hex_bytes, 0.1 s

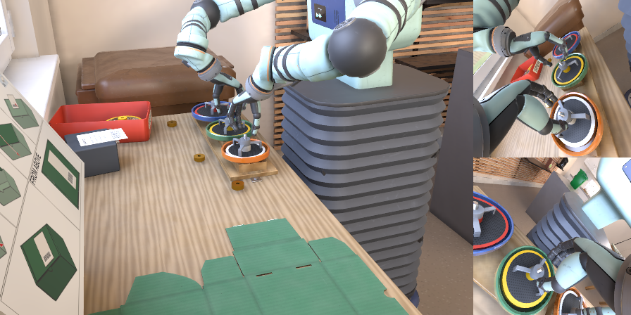R -27 426 1227, 0 100 0, 96 0 29, 39, tips 13 13 104, 20 66 105, 5 64 105. L 15 428 1089, 0 100 0, 74 0 -67, 39, tips 12 -13 105, 20 -64 105, 6 -65 106. Base. Camera 529, -1 42 91, 100 2 0

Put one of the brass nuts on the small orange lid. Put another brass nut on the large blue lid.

84D7CF77780480079C7AB8008008008008008008008008007C781A79F8028007BF7A6800800800800800800800800800800800800
